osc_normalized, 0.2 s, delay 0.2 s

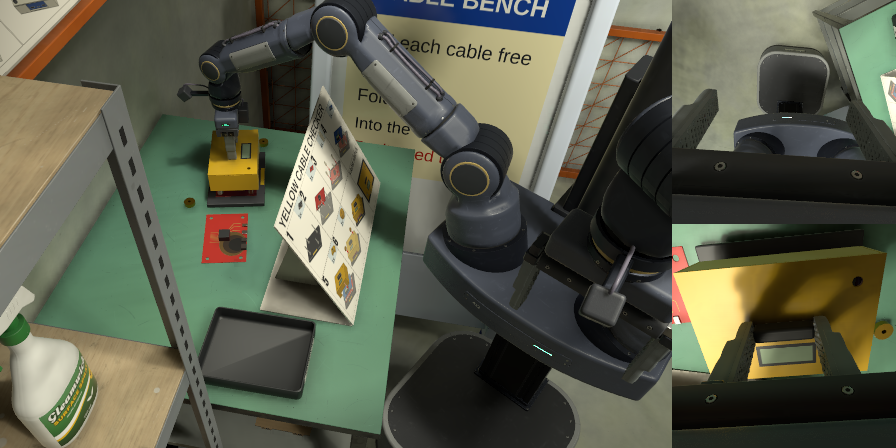R 194 -736 113, -1 0 -100, -70 -71 1, 49. L 437 90 510, 0 0 -100, 0 -100 0, 110. Base. Camera 828 98 987, -52 -42 -74, -66 75 4

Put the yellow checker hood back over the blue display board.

[0.001, 0.002, -0.025, 0.000, 0.000, 0.000, 0.29, 0.000, 0.000, 0.000, 0.000, 0.000, 0.000, -1.00, 0.000, 0.000, 0.000]
